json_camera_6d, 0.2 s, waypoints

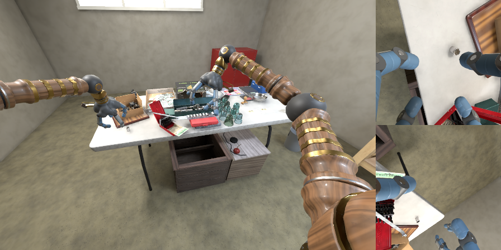R 61 -113 764, -47 84 27, -76 -23 -61, 80, tips 0 -57 179, 144 0 160, 0 43 179, -144 0 160. L -442 -30 860, -5 54 84, -77 -56 31, 86, tips 0 55 179, 51 0 179, 0 -51 179, -51 0 179. Camera 670, 0 -80 -60
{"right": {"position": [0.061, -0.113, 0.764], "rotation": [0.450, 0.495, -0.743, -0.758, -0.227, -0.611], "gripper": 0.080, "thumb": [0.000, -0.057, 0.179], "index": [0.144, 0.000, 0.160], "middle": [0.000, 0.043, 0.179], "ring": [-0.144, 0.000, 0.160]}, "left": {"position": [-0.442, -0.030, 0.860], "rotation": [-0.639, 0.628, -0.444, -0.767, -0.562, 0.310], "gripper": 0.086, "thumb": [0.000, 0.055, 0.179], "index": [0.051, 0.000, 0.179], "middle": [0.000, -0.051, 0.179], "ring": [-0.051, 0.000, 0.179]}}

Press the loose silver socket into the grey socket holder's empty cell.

{"right": {"position": [0.042, -0.121, 0.765], "rotation": [0.469, 0.503, -0.727, -0.712, -0.272, -0.647], "gripper": 0.064, "thumb": [0.000, -0.044, 0.178], "index": [0.146, 0.000, 0.158], "middle": [0.000, 0.037, 0.178], "ring": [-0.146, 0.000, 0.158]}, "left": {"position": [-0.433, -0.031, 0.903], "rotation": [-0.564, 0.674, -0.477, -0.822, -0.515, 0.244], "gripper": 0.083, "thumb": [0.000, 0.052, 0.178], "index": [0.048, 0.000, 0.178], "middle": [0.000, -0.048, 0.178], "ring": [-0.048, 0.000, 0.178]}}
